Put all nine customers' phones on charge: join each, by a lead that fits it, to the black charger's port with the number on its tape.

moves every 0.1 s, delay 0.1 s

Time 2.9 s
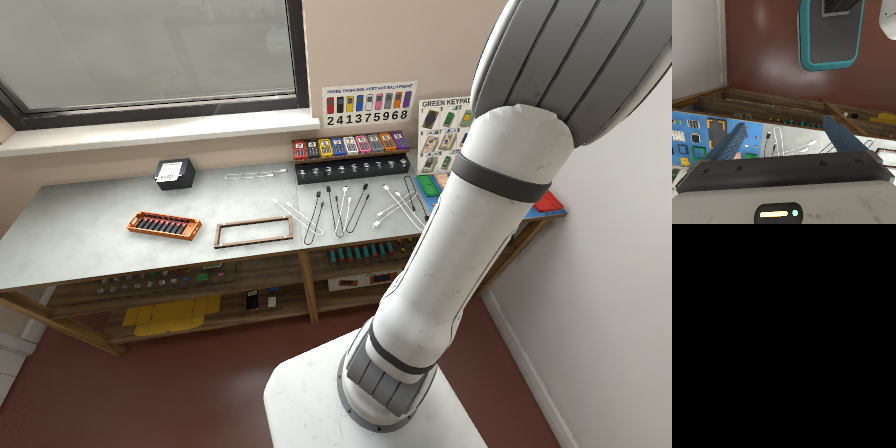C550 R583627367499600500408500460110e538518302

hold
B503500499
B510500496
B519500492
B528500486
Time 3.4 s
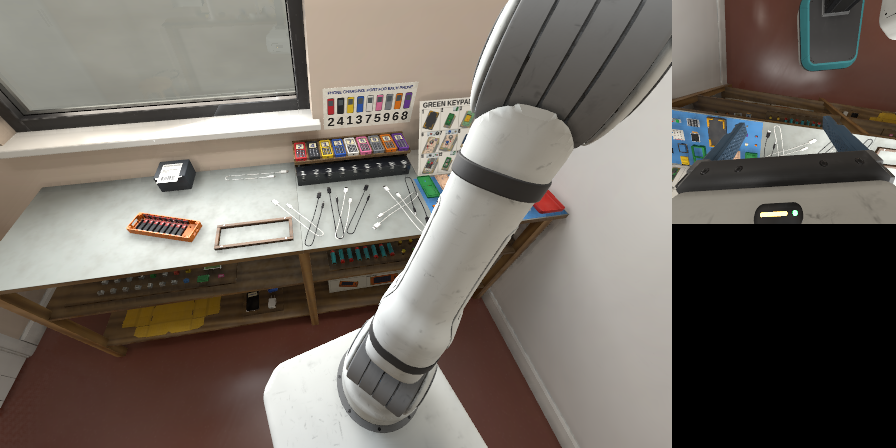C550 R583627367499600500408499460110e538518302

B536499480
B543499476
B548499473
R500500500 B552499471
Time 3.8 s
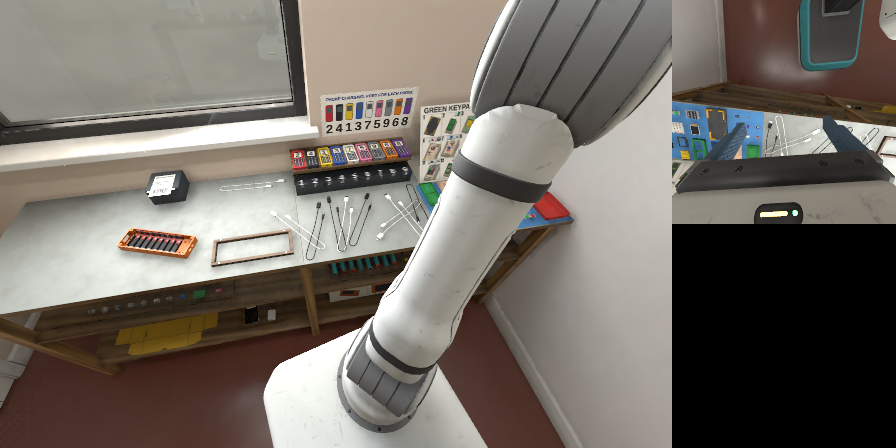C550 R583627367499600500408499460110e539518300

B553498469
B551498469
B546498471
B541497476
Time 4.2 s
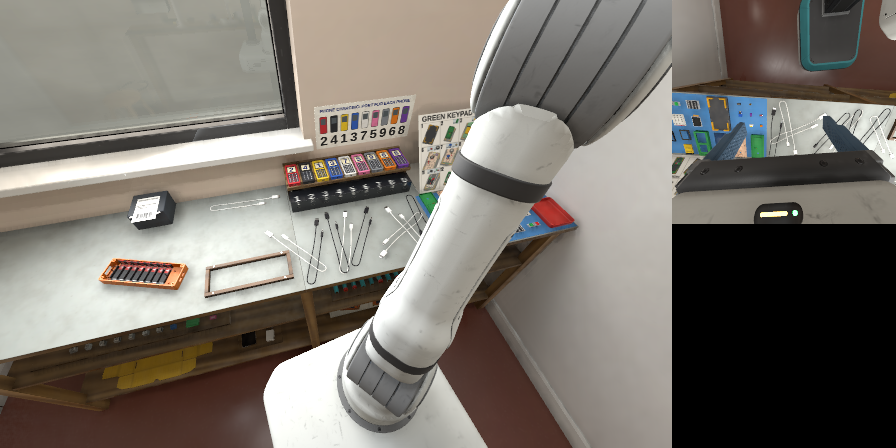C550 R584627366499600500408499460110e539518300

B534497480
B525497486
B515496493
hold
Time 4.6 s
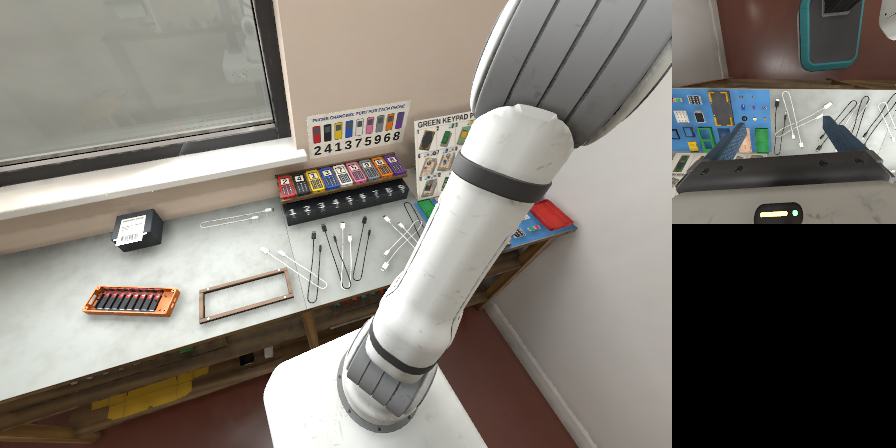C550 R584627366499600500408499460110e538518301

hold
hold
hold
B500500500
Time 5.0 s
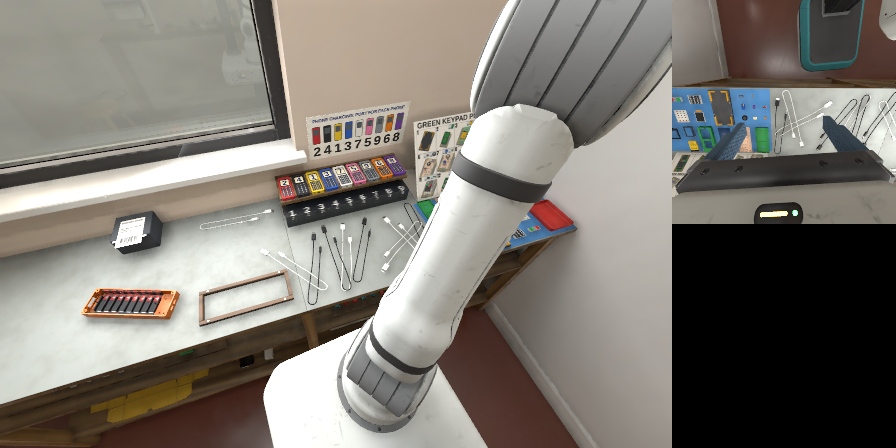C550 R584627367499600500408499460110e538518302

hold
R500499500
Re498504498
Re497507496
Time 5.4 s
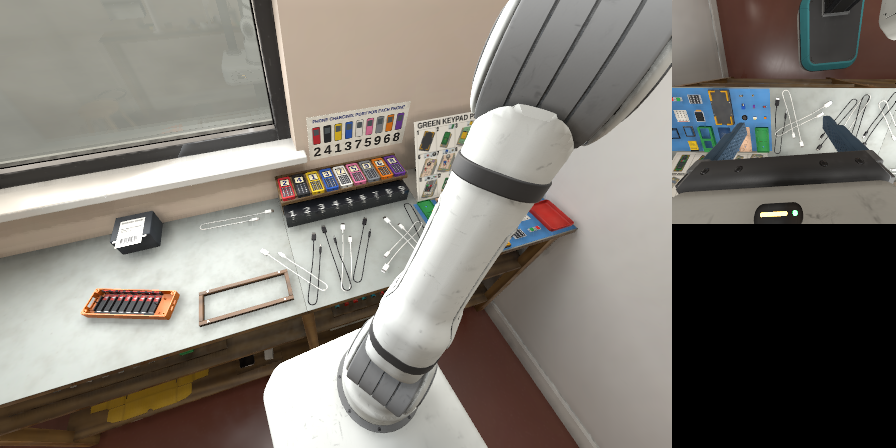C550 R584627366499600500408499460110e538518302

Re497509495
Re497509495
Re496511495
Re496513494
